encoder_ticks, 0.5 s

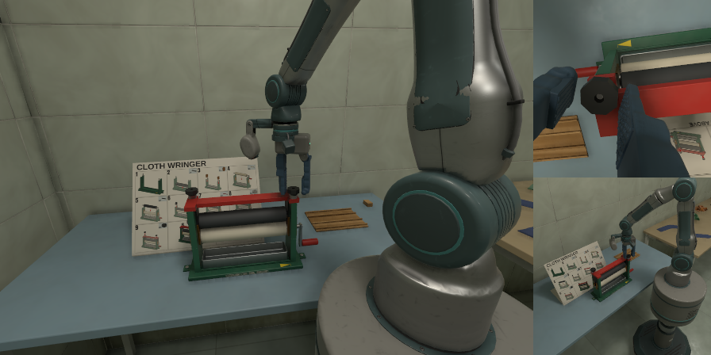R joints -37 6 130 0 45 49, 325 224 234, 0 -1 -100, 19 98 -1, 42. Torso joints 197. Base. Camera -294 220 481, 94 8 -33, 8 -100 -2
1621,2112,3526,2043,2556,2606,42,197,0,0,2048

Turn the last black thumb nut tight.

1611,2081,3565,2046,2547,1862,42,197,0,0,2048
